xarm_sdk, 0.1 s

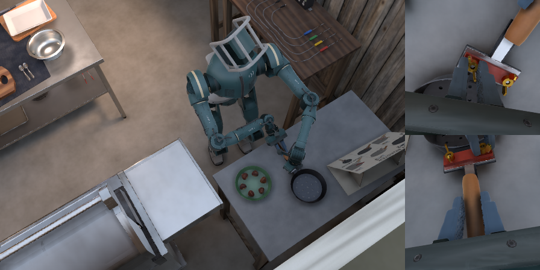R 487 106 954, 80 16 -58, 19 -98 -1, 23. L 588 96 958, 0 -1 -100, -40 92 -1, 13. Base. Camera 1058 -484 2849, -40 10 -91, 37 93 -6
right.set_servo_cartesian([487.1, 105.6, 953.8, -179.1, -54.5, 10.4])
right.set_gripper_position(176)
left.set_servo_cartesian([588.1, 96.0, 958.4, -179.7, 0.0, -156.3])
left.set_gripper_position(100)
base.move(0.0, 0.0, 0.0)

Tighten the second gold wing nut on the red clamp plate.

right.set_servo_cartesian([487.0, 106.0, 953.5, -179.3, -54.5, 11.2])
right.set_gripper_position(0)
left.set_servo_cartesian([588.2, 96.0, 957.6, -179.7, 0.0, -184.3])
left.set_gripper_position(1)
base.move(-0.2, 0.0, 0.0)
